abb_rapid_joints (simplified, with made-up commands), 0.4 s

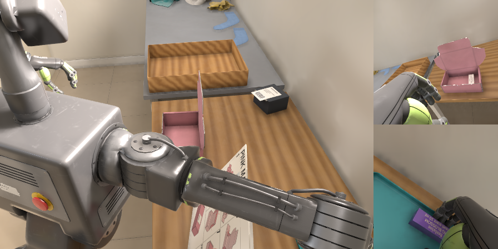R joints 85 95 -135 81 36 -30 103, 260 -711 803, 0 -1 -100, 39 -92 1, 52, tips 15 13 125, 21 80 125, 4 81 125, -13 81 122, -28 83 110. L joints 77 98 -72 128 118 -43 -12, 363 268 1105, 5 -36 -93, -79 56 -25, 31, tips 15 -24 125, 21 -70 125, 4 -69 125, -13 -70 122, -27 -72 109. Torso joints 473. Base. Camera -298 -444 1639, 72 31 -62, 37 -93 -3
T_ROB_R: MoveAbsJ [84.9,94.5,-135.1,81.0,36.3,-30.1,103.4], v10, fine, tool0;
T_ROB_R: g_MoveTo 52.2;
T_ROB_R: Set_thumb [14.6,13.4,124.6];
T_ROB_R: Set_index [21.4,80.3,125.4];
T_ROB_R: Set_middle [4.4,80.9,125.4];
T_ROB_R: Set_ring [-12.9,81.0,121.7];
T_ROB_R: Set_little [-27.9,83.4,109.6];
T_ROB_L: MoveAbsJ [76.6,98.1,-72.1,127.7,118.3,-43.2,-11.8], v10, fine, tool0;
T_ROB_L: g_MoveTo 30.6;
T_ROB_L: Set_thumb [15.4,-23.9,124.7];
T_ROB_L: Set_index [20.9,-69.7,125.4];
T_ROB_L: Set_middle [3.8,-69.3,125.0];
T_ROB_L: Set_ring [-12.7,-70.3,121.7];
T_ROB_L: Set_little [-27.5,-72.1,109.1];
Set_torso [472.5];
Set_base [0.0,0.0,0.0];

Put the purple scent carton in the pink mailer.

T_ROB_R: g_MoveTo 23.7;
T_ROB_R: Set_thumb [14.7,27.9,124.8];
T_ROB_R: Set_index [21.4,64.6,125.6];
T_ROB_R: Set_middle [4.4,65.1,125.6];
T_ROB_R: Set_ring [-13.0,66.3,121.8];
T_ROB_R: Set_little [-28.0,71.8,108.8];
T_ROB_L: g_MoveTo 30.3;
T_ROB_L: Set_thumb [15.3,-23.3,123.8];
T_ROB_L: Set_index [20.8,-70.2,125.2];
T_ROB_L: Set_middle [3.8,-69.4,124.9];
T_ROB_L: Set_ring [-12.7,-70.3,121.6];
T_ROB_L: Set_little [-27.4,-72.2,109.0];
Set_base [0.0,-0.1,0.0];
